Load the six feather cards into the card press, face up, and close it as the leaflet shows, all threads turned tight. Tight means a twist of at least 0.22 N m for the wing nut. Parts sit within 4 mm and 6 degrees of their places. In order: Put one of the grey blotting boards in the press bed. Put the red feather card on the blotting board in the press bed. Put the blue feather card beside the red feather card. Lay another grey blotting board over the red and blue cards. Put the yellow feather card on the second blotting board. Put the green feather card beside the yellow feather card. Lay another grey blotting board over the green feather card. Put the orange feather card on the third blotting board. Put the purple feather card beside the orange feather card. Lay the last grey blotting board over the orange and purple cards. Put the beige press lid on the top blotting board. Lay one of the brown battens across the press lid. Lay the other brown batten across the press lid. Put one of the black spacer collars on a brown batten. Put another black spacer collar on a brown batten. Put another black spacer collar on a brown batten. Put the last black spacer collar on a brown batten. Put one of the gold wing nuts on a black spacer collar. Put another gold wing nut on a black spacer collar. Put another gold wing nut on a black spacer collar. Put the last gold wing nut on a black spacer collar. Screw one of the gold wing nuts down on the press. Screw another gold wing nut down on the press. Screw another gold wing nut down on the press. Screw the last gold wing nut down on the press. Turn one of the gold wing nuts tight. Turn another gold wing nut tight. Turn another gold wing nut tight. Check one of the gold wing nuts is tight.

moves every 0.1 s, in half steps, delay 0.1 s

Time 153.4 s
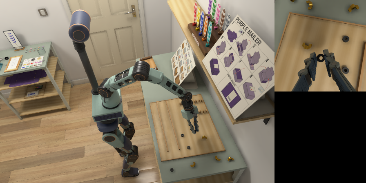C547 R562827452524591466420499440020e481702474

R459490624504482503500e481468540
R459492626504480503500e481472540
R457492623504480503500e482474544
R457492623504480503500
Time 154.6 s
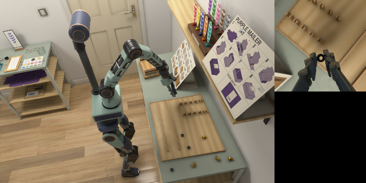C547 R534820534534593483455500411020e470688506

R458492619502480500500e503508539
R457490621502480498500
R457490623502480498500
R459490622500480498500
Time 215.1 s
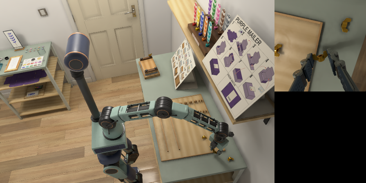C547 R588833415504600507559504419037e510727424

R440480615519492493500
R440488615521492493500
R442492617521492495500
R442492613519492493500
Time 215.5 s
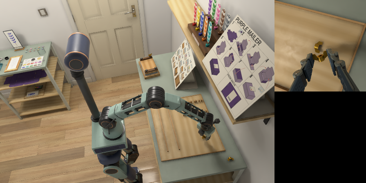C547 R575830441510597522564511424037e500709427

R442492615519490493500
R440490615521490493500e475472489
R442492615521492491500e480480483
R442492615519492491500e484486484
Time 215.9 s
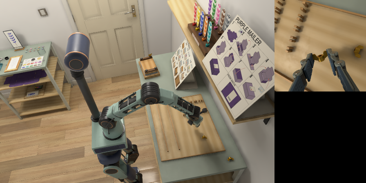C547 R563828467514592536570517431037e494701427

R442492613519492491500
R442492613519492491500
R442492615519492491500
R442492617520492489500
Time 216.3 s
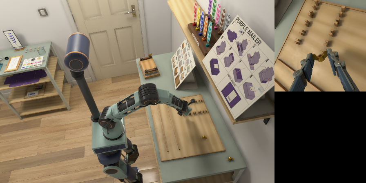C547 R550826492518585549575520437037e492699424

R442492615520494489500
R442490615520494489500
R442490615520492489500
R442492615520494489500e550578489
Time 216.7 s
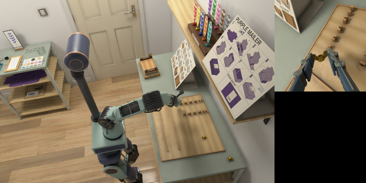C547 R537824518523576561580521444037e497706419

R442492615520494489500e552584505
R442492617520494487500e552590521
R442492617520494487500e549592539
R442492615520494487500
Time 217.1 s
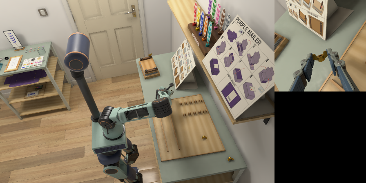C547 R524823543527564572584520451037e507723421

R442492615518494486500
R440492615518496486500
R439494619518496486500
R440494617518494486500
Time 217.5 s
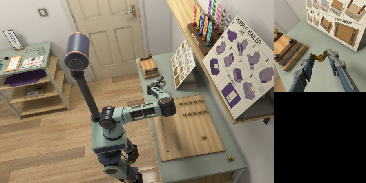C547 R511820568530551581588518456037e515741436

R442494613518494486500e494572600
R440494615518496486500e483566609
R440494615518496486500e475560608
R440492617518496484500
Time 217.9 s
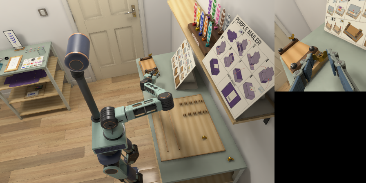C547 R499819593532537587591514461037e514756458

R440494617518496484500
R438496615518498486500
R438496617518498484500
R438498617516498484500
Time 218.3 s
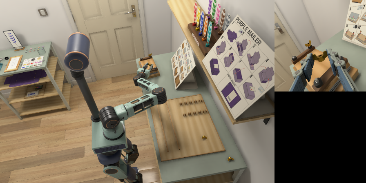C547 R486817619534522592593509464037e505768481

R438500617516496484500
R438506617518496484500
R441514609516498486500
R452524584512498487500
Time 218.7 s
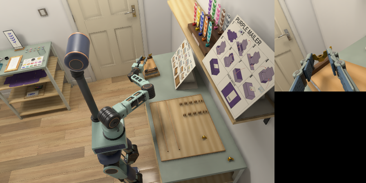C547 R473817644534506594594503466037e486779502

R468530558509498491500
R484522530505498495500
hold
hold
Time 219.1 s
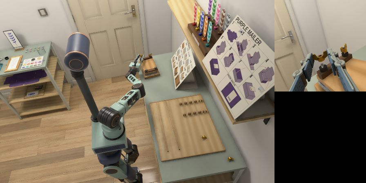C547 R467822655534498594594500466037e468787512

hold
R498506500502500500500
R496510497502502502500
R496512497
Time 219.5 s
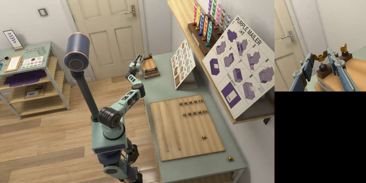C547 R467822654534498594594500466037e467787512

R500508500
hold
R502504502
R501502504
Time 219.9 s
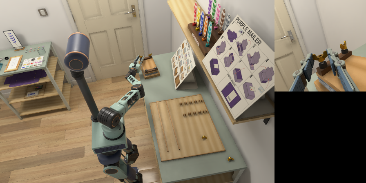C547 R466824654534498594594501466037e466788512

R501502506
R499504504
R500506500
R500508498
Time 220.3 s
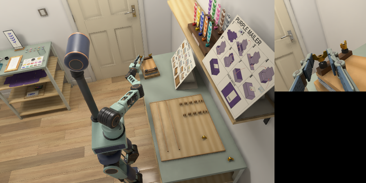C547 R466824655534498594594501466036e465789513

R500506498
hold
hold
R500504498500500500515
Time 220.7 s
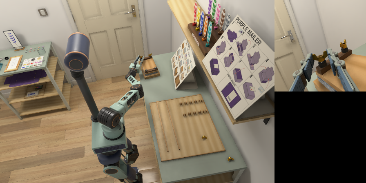C547 R466825655534498594594501466036e465789513

hold
hold
hold
hold
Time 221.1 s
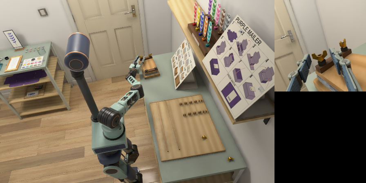C547 R467826655534498594594501466052e465790513

hold
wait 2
R503472476493498491500
R513446449484496482500
R535444420476494472500e616410447
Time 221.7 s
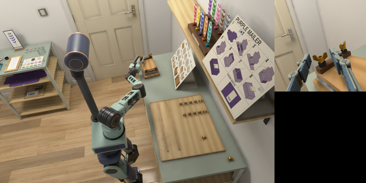C547 R467822651533500594594495467052e469788511

R550462402469492463500
R559480393467488459500
R564488388465486459500
R564496386465484459500
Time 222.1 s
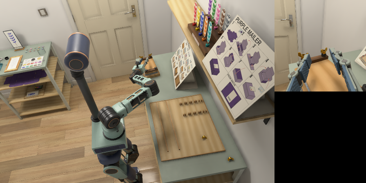C547 R477814630528513595591464478052e492767498

R560500389467484459500
R562502389469482459500
R562502387467480459500e517384422
R562502389469478459500e504390424
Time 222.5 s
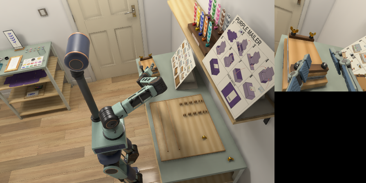C547 R491814605522528594576435501052e504743480

R562500387469474459500
R562502387471474462500
R562502387473472462500
R560502387473470464500
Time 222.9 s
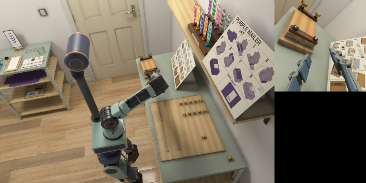C547 R504814581515542589551419529052e505722462

R562502387473468464500
R560502387475466464500
R560502387477464464500
R560502389478462467500
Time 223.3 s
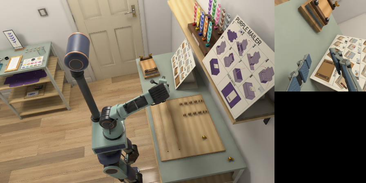C547 R516814557508556583518418554052e505715439

R564502386478462467500
R568500384480462467500
R566500388480460469500
R562500389482458471500e484584411
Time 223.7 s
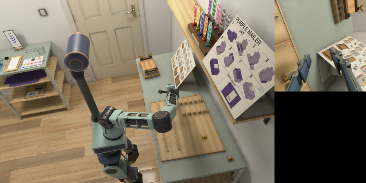C547 R530815531501568573481428567052e507732405

R560500389483456474500e483566435
R560502389483456474500e484546455
R560502389485456474500e486532468
R560502389491458475500e483532465
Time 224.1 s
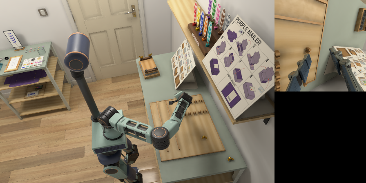C547 R543815507493577563446444563052e503746389

R562502385498458471500e479534463
R562502385502458470500e477538463
R562502387504460470500e480538469
R562506387504460470500e485536478
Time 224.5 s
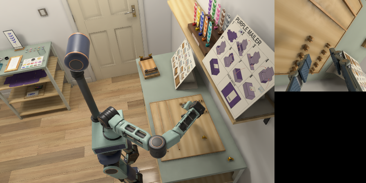C547 R556815482491580560419459542052e498754381

R559512391504460470500e492534487
R559522393502462470500e497532495
R559534393502462470500e502532502
R556548401504462470500e509536511
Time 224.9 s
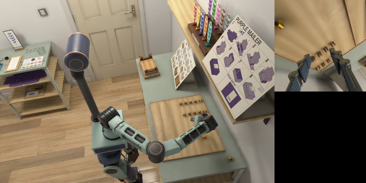C547 R568819458491580560403478514052e496762378

R553558406504462470500e513542520
R542558427503468476500
R527550451500478482500
R513530476499488490500
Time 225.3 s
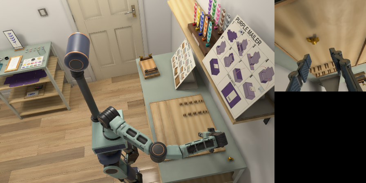C547 R578830440490579560401497487052e498770382

R505510493499496496500
hold
hold
R501512508498504500475
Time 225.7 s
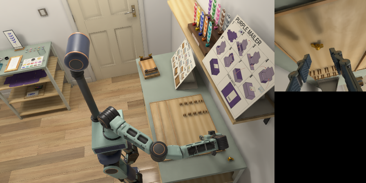C547 R579833438490580560401500484052e499772383

R502524518498506500473
R499528520498506500500
R500524514500506500500
R501516506
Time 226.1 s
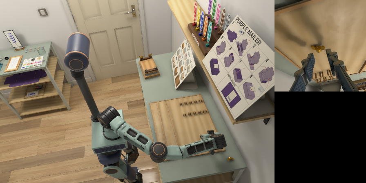C547 R579838441493581559401500487027e499773383

R500512500
R500510498
R500510498
R501508496
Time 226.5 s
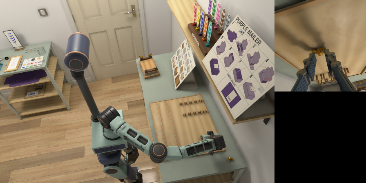C547 R579840441493580559401500489025e498775383

R501508494
R501508496
R501504496
hold
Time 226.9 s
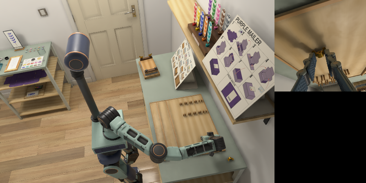C547 R579842440493580559401500489025e498775383

R500500500500500500504
R500496500
R501490496498500500526
R501482494
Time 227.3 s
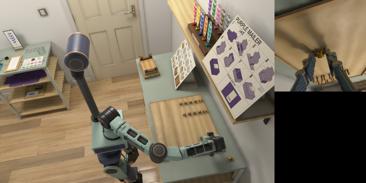C547 R579841440493580559401500489030e498775383

R501480494500500500500
R501488496
hold
hold
